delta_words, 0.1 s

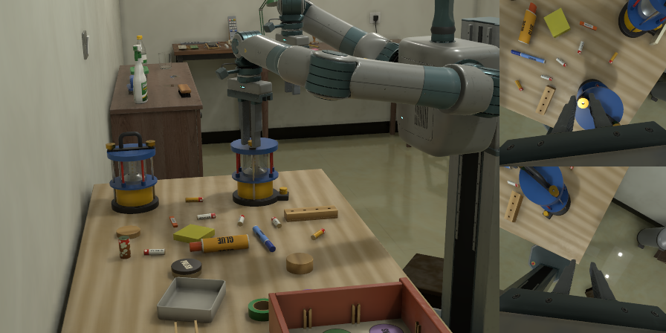R 119 421 2150, 0 100 0, -44 0 90, 35. L -10 503 1858, 0 100 0, -67 0 74, 32. Base. Camera 688, -1 30 96, 100 3 0

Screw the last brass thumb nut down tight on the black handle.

L right 4 near 2 ccw 36 B500500500
